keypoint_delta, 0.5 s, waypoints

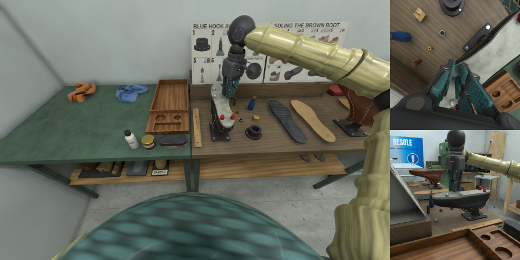R 156 339 534, 0 100 0, -86 0 -50, 12. Camera 501, 0 75 66, 100 0 0

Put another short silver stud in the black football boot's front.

R500501501490501474509500522
